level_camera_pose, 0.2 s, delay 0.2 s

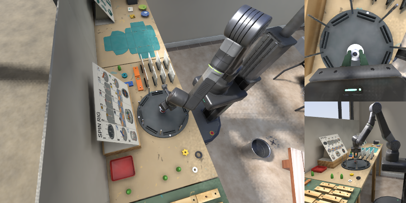R 93 813 406, -19 95 25, 81 0 59, 23. Base. Camera 917, 2 88 47, 100 -2 0
R523703352481595525581500559023 B500500500

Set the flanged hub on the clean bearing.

R523710352481595525581500559011
